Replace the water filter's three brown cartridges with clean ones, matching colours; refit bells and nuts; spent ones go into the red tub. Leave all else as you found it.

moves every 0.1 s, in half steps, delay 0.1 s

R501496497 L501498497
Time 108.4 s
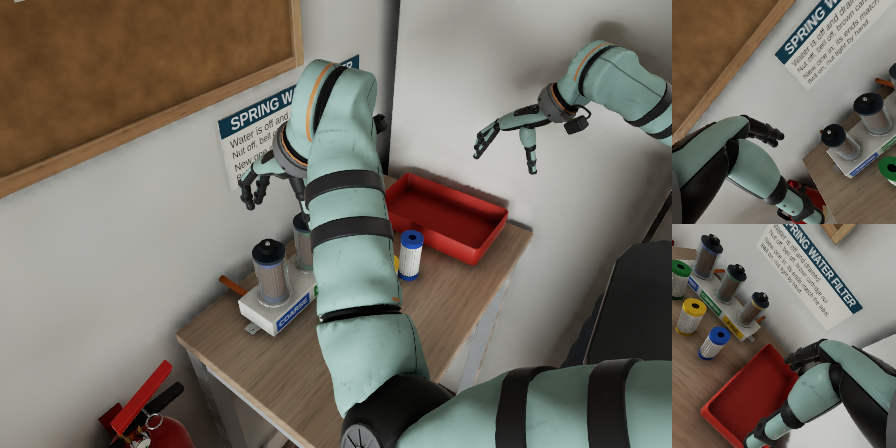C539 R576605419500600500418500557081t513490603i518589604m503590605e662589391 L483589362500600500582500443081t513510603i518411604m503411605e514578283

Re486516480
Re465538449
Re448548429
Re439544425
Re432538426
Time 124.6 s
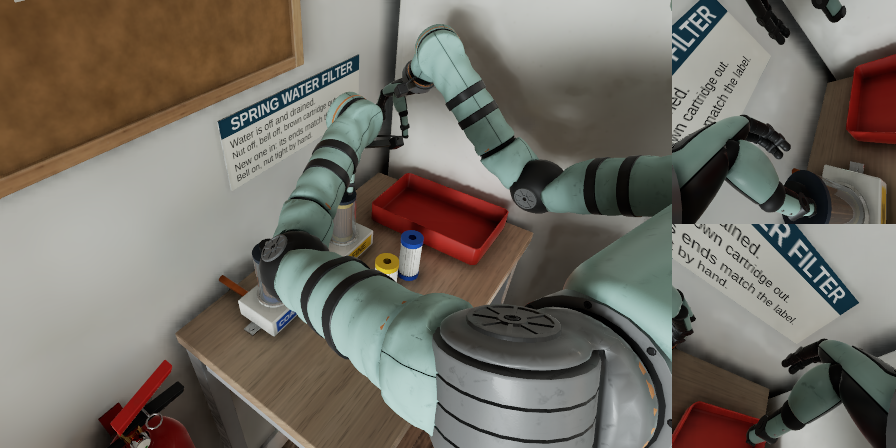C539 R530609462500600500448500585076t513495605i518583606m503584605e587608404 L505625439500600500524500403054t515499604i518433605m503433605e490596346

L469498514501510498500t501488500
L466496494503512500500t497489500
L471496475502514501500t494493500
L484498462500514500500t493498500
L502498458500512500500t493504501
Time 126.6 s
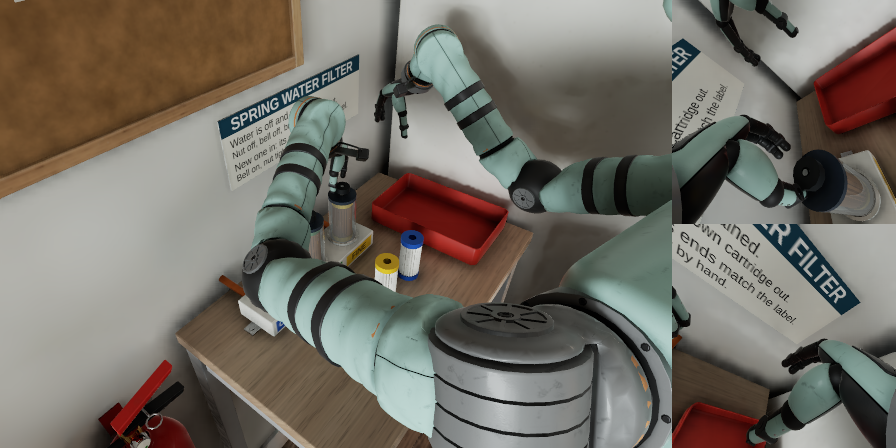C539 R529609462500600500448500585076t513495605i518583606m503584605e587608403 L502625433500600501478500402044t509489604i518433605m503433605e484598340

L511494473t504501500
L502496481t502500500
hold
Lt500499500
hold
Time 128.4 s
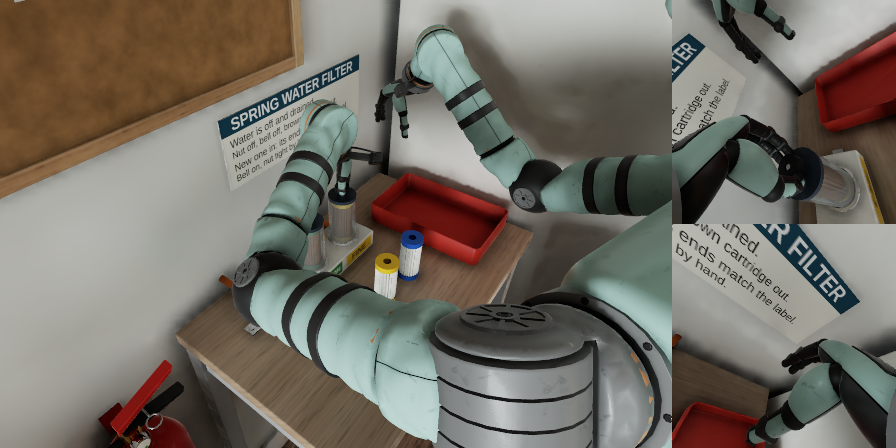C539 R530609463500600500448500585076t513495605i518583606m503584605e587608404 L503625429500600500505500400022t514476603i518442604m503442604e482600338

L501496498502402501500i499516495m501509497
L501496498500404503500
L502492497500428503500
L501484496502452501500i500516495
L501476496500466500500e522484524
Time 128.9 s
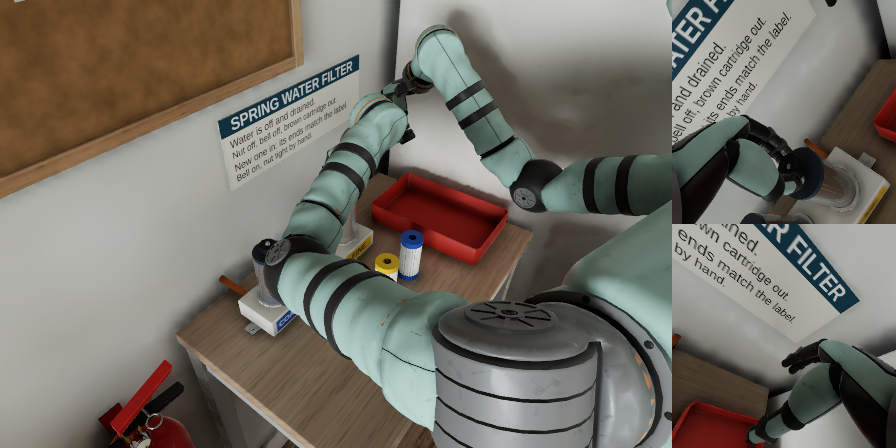C539 R530609463500600500448500585076t513495605i518583606m503584605e587608404 L504624430500600501571501430021t514476604i518443605m504442604e491599346

L501468493499474502500
L497460480
R499498494 L494460462500504500500
R484504478500492500500e508500506 L486474439498516499500
R467510457500486500500e515504509 L480490418498524499500
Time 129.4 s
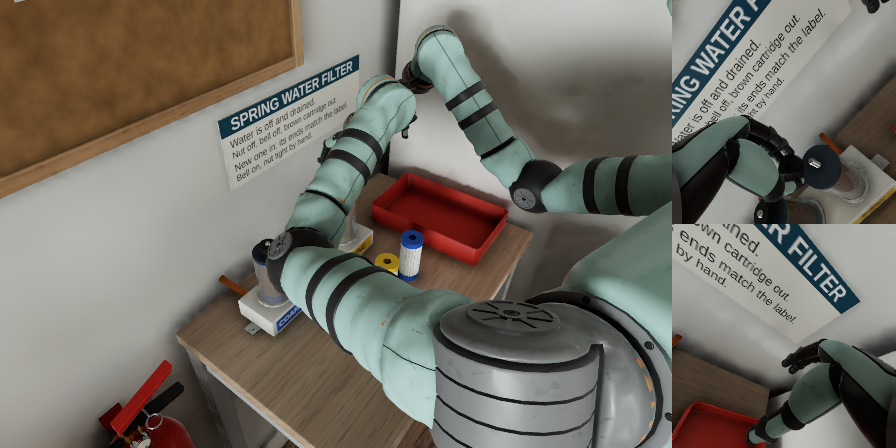C539 R527610460500600500444500583076t513495605i518583606m503584605e588609404 L501615420500600500574501433021t514476604i519444605m504442604e488599343

R455516440500480500500e517504511 L477500406498528499500
R447522428500474500500e517502513 L476502400498528499500
R445524424500474500500e515496517 L477504399497528500500
R445524424499474502500e511488519 L479506400497530500500
R445522427497472500500e507478521 L479510403497530500500
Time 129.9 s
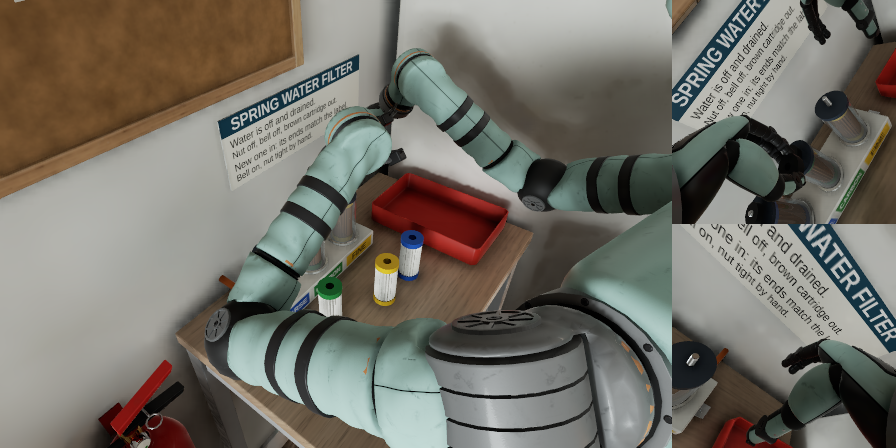C539 R513616443500600501429499570076t513495605i518583606m503584605e592609407 L495617396500600501556501417021t514477604i519444605m504442604e473607319

R448522430497474500500e501472518 L478518404497528500500
R455520440496478502500e496478512 L479530406497526498500
R467514454498484503500e490488500 L480538408498526499500
R482506474499490502500e492496497 L482550415497526500500
L484560422497524500500t500478492
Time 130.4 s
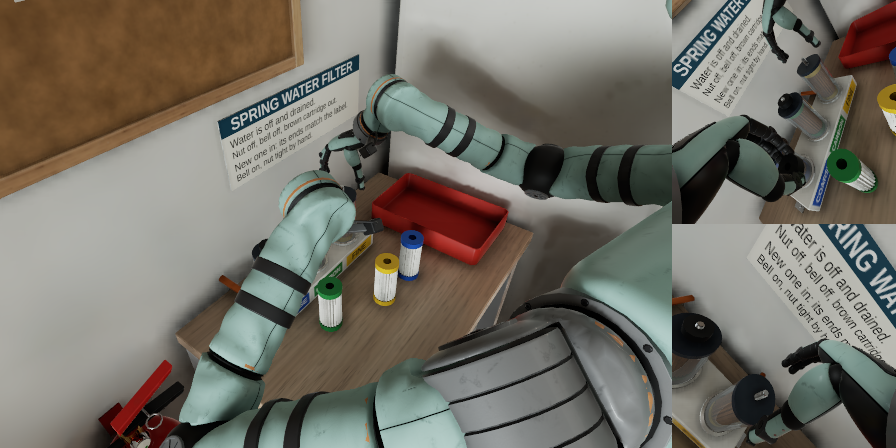C539 R502621429501600501417500556076t513495605i518583606m503584605e590604409 L488626371500600501533501406021t514477604i519444605m504442604e470616288

L488572437498518499500
L491582450500514500500
L494588462499510502500
L495588471499508502500e550534448
L497576478500506500500e545528461
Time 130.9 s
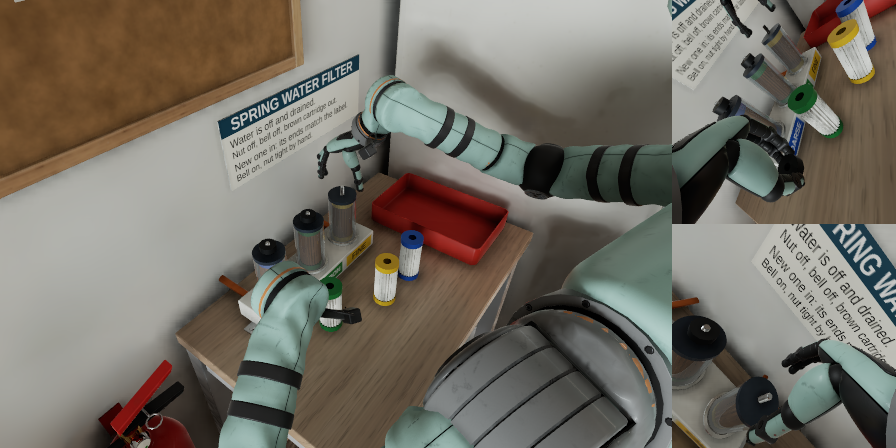C539 R502621429500600500417500556076t513495605i518583606m503584605e590604409 L485649358500600500521500402021t513477604i519444605m504442604e482625265

L499558484500504500500
L502530491
hold
hold
hold
R504496498
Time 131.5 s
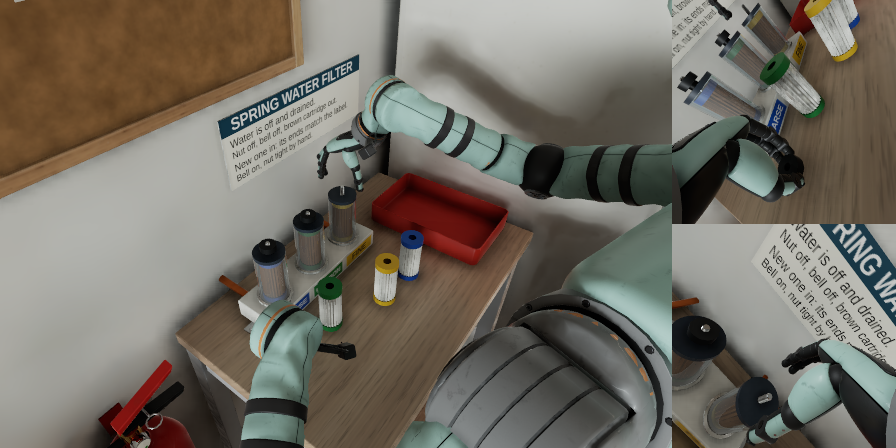C539 R502621429500600500417500556076t513495605i518583606m503584605e590604409 L484658356500600500519500402021t513477604i519444605m504442604e486627261

hold
hold
L502496501
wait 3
R503538500t500505500i500495500m500495500
R503574500t500511500i500490500m500489500
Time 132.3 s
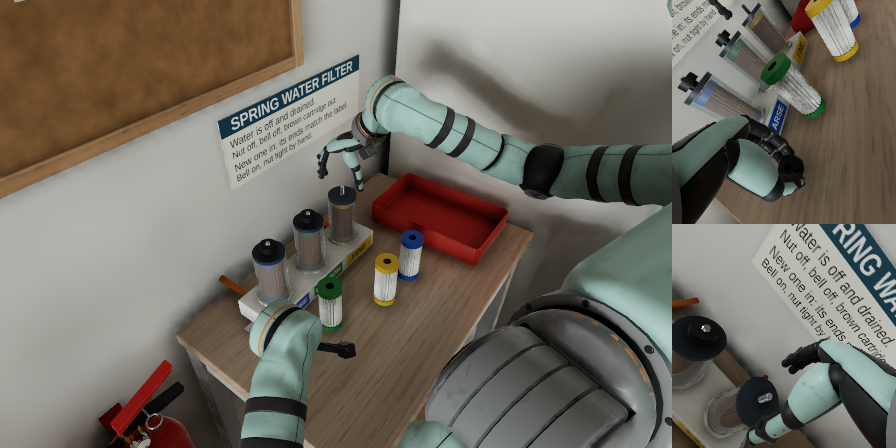C539 R502622429500600500417500556075t513495605i518583606m503583605e591606408 L484658356500600500519500402021t513477604i519444605m504442604e486627261

R504564501t500511500i500489500m500488500e515522497
R504540501t500510500i500490500m500489500e512510501
R503522500t499500500i500501500m500501500e506504499 Lt503478492
R503510500t500509500i500498500m500501500
R503504500t502520499i500491500m500497499
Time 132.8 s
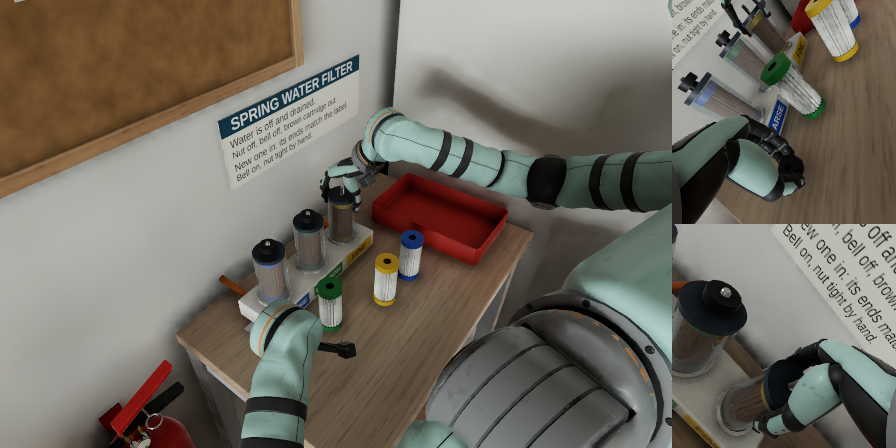C539 R502636429500600500417500556056t512504605i518572606m503572605e594609408 L484657356500600500519500402021t513477604i519444605m504442604e486627261

Rt502526497i499486499m500494499
hold
R500492500t502528495i499482498m500490499
R500468500
R500436500
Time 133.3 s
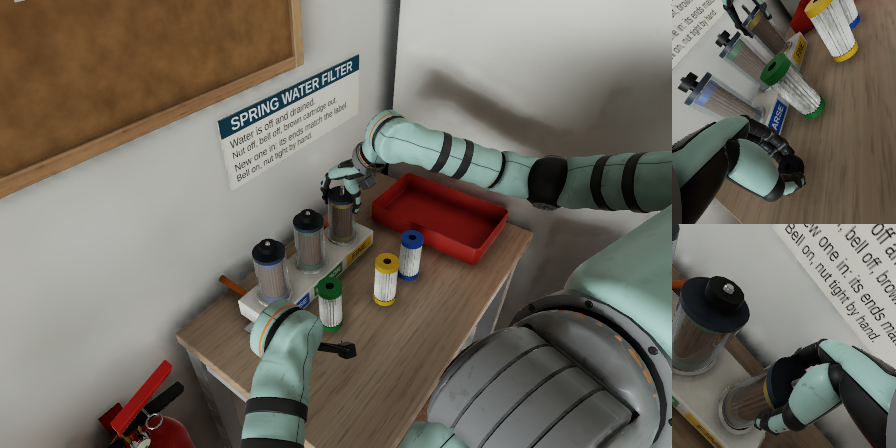C539 R503635429500600500417500556051t512507605i517571606m503571605e593609408 L484658356500600500519500402021t514477604i519444605m504442604e486627261

R501408498i500482497
R501392498
R503390500
R505396496
R512414479
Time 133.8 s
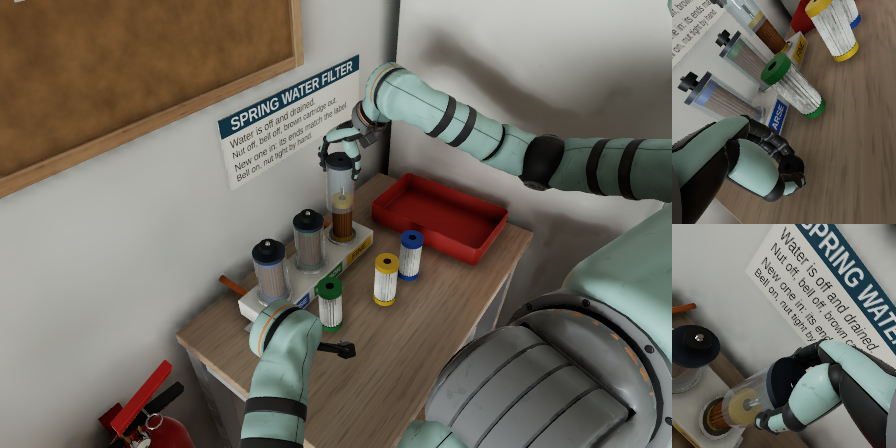C539 R502608429500600500417500556051t512508605i518571606m503571605e588597412 L484658356500600500519500402021t514477604i519444605m504442604e486627261

R516438457500498500500e497474510
R524470433500494500500e508496509
R532502416500492500500
R533524409498490499500
R532536406498490499500
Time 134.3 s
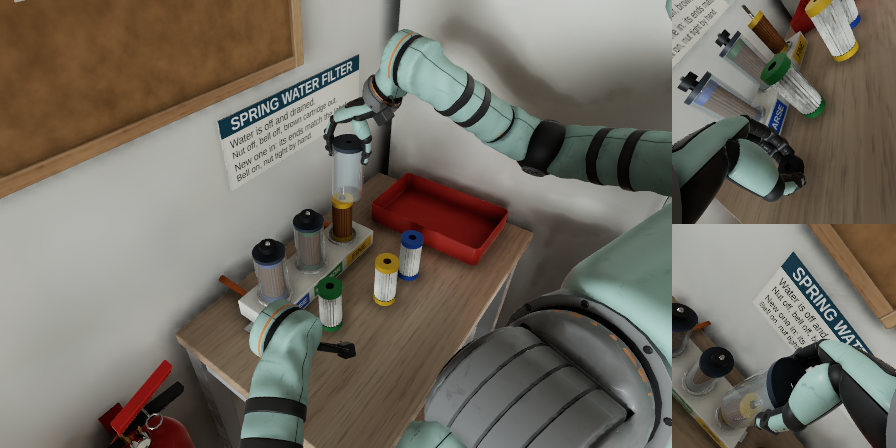C539 R507602413499600501415499552051t512508605i518571606m503571605e590599412 L484658356500600500519500402021t514477604i519444605m504442604e486627261

R532542406498492499500
R532544406498492499500
R534544407498492499500
R533546409498492499500e508530486
R530558419498492499500e515526491
